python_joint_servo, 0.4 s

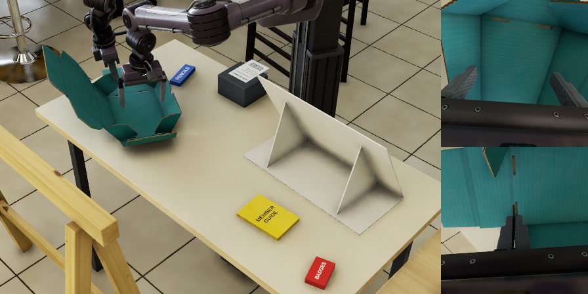R joints 91 12 -114 63 -73 17 142, 544 -89 77, -13 1 -99, -1 100 1, 2. L joints 91 25 -108 93 -69 -2 70, 491 80 89, 5 -4 -100, 100 4 5, 110. Torso joints 740. Base. Camera 747 1657 1240, -23 -73 -65, -95 30 0
right.servo_j([1.587, 0.202, -1.990, 1.104, -1.276, 0.305, 2.481])
right.gripper.move(0.002)
left.servo_j([1.594, 0.437, -1.887, 1.617, -1.207, -0.033, 1.221])
left.gripper.move(0.110)
torso.move(0.740)
base.move(0.000, 0.000, 0.000)

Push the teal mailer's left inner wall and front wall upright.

right.servo_j([1.593, 0.205, -1.989, 1.113, -1.275, 0.295, 2.485])
right.gripper.move(0.000)
left.servo_j([1.718, 0.864, -1.841, 2.138, -1.170, -0.199, 1.375])
torso.move(0.737)
